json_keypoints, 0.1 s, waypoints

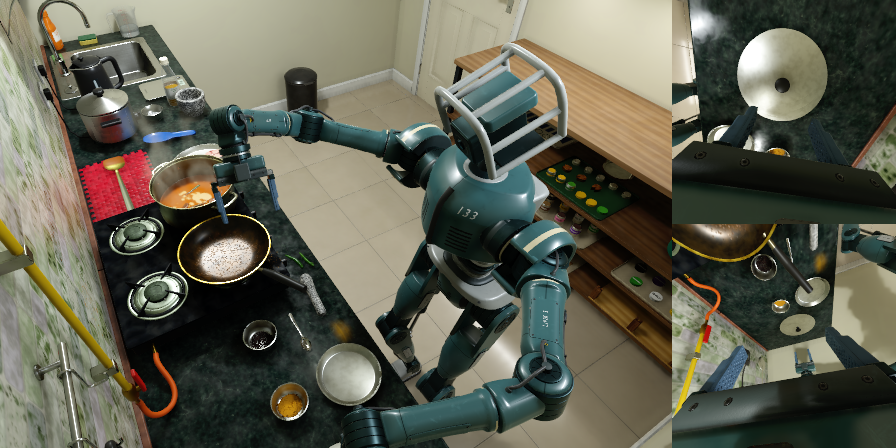R 547 -191 1275, 7 55 -83, -99 11 -1, 110. L 574 354 1075, 0 0 -100, 100 2 0, 72. Base. Camera 725 537 1992, -33 -60 -72, -88 48 0
{"right": {"points": [538.3, -257.4, 1374.7, 611.6, -198.3, 1276.0, 482.7, -184.0, 1274.1]}, "left": {"points": [573.5, 354.7, 1195.1, 619.8, 355.0, 1075.2, 527.9, 353.2, 1075.0]}, "base": [0.0, 0.0, 0.000]}

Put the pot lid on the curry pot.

{"right": {"points": [538.1, -256.3, 1375.0, 611.6, -197.5, 1276.3, 482.7, -183.4, 1273.8]}, "left": {"points": [571.3, 358.0, 1145.7, 617.5, 357.9, 1025.8, 525.6, 356.9, 1025.6]}, "base": [0.0, 0.2, 0.000]}
